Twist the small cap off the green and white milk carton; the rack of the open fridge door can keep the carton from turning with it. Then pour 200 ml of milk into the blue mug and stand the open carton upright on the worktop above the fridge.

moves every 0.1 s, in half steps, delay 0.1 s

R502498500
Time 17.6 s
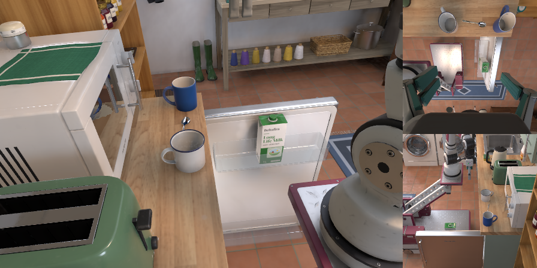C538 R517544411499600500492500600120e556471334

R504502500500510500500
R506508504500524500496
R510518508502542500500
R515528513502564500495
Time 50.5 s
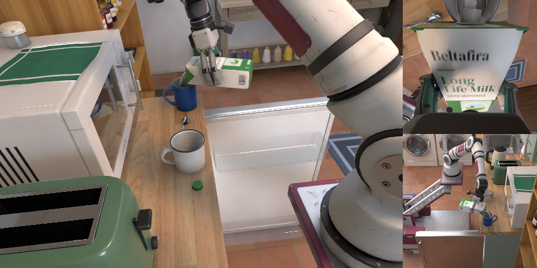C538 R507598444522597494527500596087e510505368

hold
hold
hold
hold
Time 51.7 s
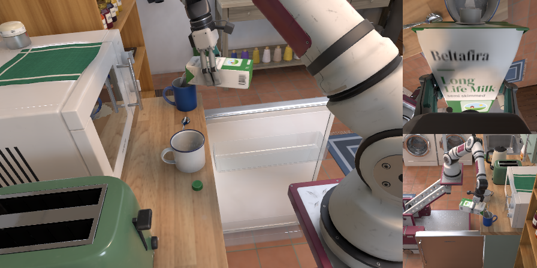C538 R507598444522597494527500596087e510505368

hold
hold
hold
hold
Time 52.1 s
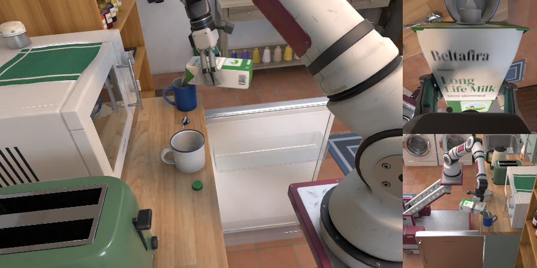C538 R507598444522597494527500596087e510505368

hold
R502492498
R502488498498500494500
R500484498497500486500
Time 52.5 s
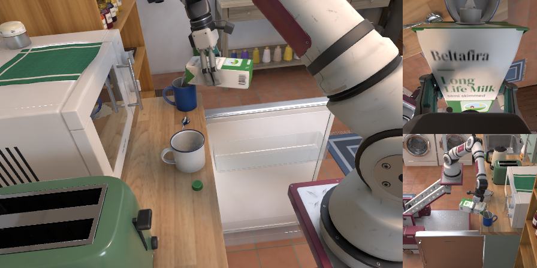C538 R507598444522597494527500596087e510505368

hold
hold
hold
hold
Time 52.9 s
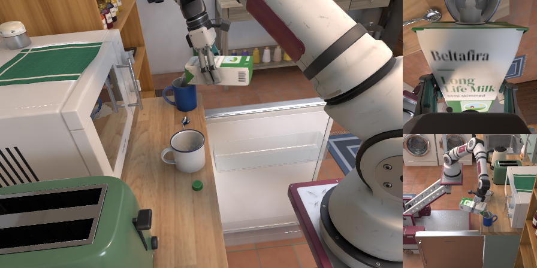C538 R507597444528596492527500596087e507508368

R502492498
hold
hold
hold
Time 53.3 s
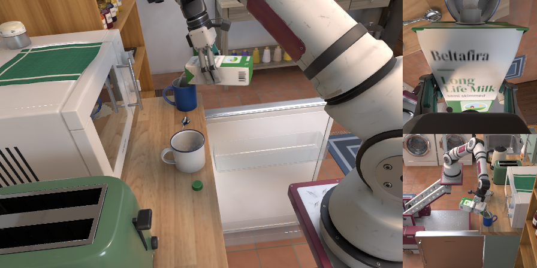C538 R507596444528596492527500596087e507507368

hold
hold
hold
hold
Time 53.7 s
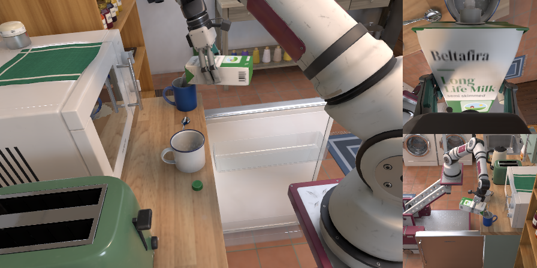C538 R507596444528596492527500596087e507507368

hold
hold
hold
hold
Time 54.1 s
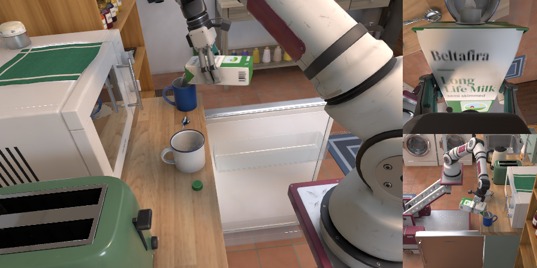C538 R507596444528596492527500596087e507507368

hold
hold
hold
hold
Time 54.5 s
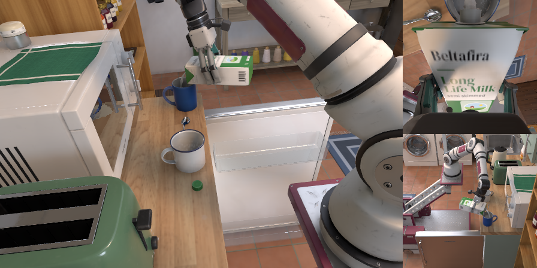C538 R507596444528596492527500596087e507507368

hold
hold
hold
hold
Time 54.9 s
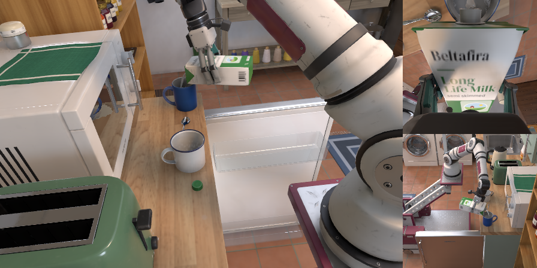C538 R507596444528596492527500596087e507507368

hold
hold
R502502498503500512500e502490490
R502510498507500524500e505482484
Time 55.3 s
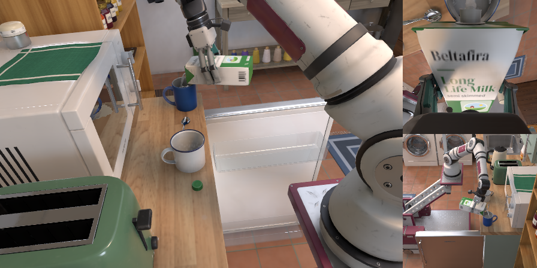C538 R507597444527596492527500596087e507507367

R502512498509500530500e509478482
R500512498509500530500e515478489
R498512498509500530500e516480493
R498508498509500528500e520480497
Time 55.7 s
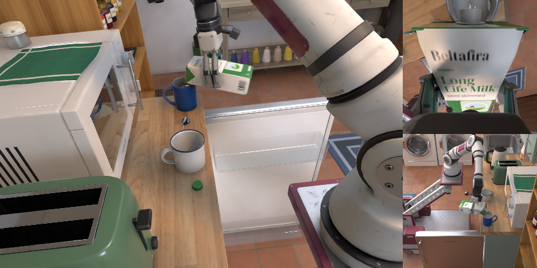C538 R506601444505600499527500596087e510502365

R496494492509500530500e534468493
R495482486509500534500
R493476484509500534500
R493476484509500534500
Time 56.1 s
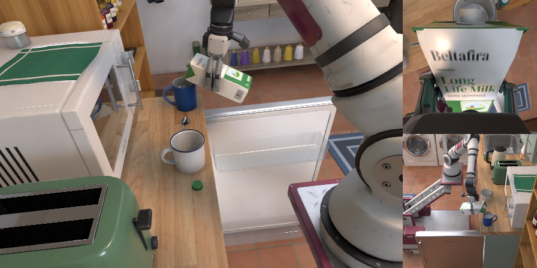C538 R505601442479598506527500596087e520494364

R493476484510500534500e566462497
R493474484510500534500e570466501
R489476481509498534500
R483478479506496536500
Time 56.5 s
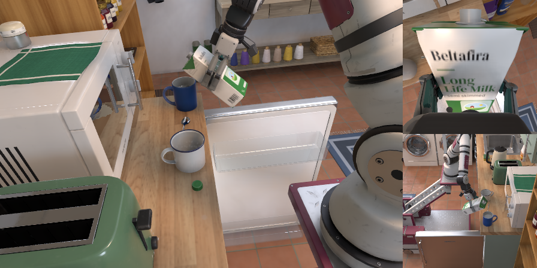C538 R503597439454588513527499596087e534487363

R475480475506494536500
R467482473507494534500
R453486466505490534500
R442490461503486534500
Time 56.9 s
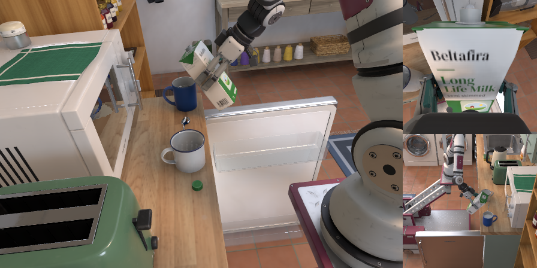C538 R498594435434574516524500597087e540485365

R430494457503484532500
R422496453503480532500
R418496450503480532500
R418496450503480534500
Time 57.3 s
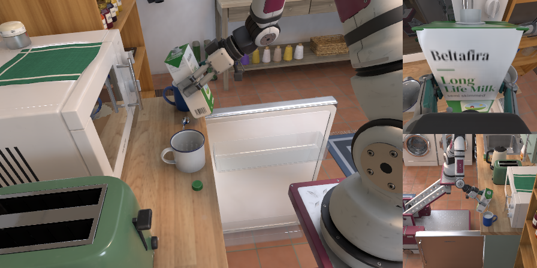C538 R483594427417555509512502599087e539489370

R422496451503480532500
R424500453501480530500
R442514463501484524500
R457530472501488518500
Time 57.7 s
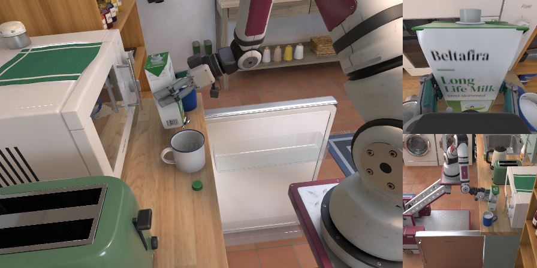C538 R466594417406534497498501600087e534497377

R479530485502494510500
R492522492500498504500
R502508496
hold
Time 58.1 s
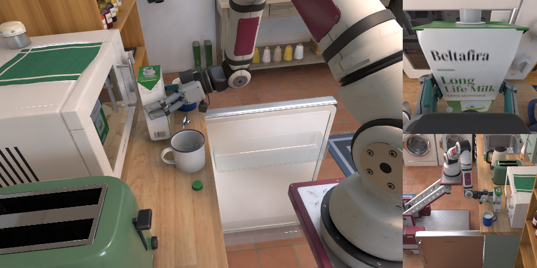C538 R460601413404526492492500600087e529505384

hold
hold
R502498498
R502500498
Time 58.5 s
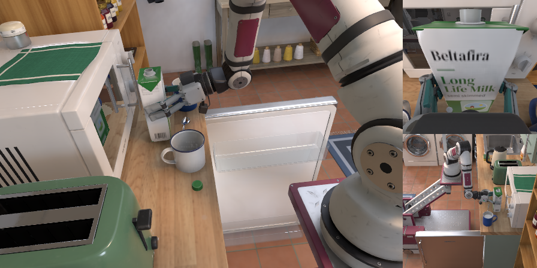C538 R460601413404526492492500600087e529505384

R502504498
R500504498
R500504498
R502502498
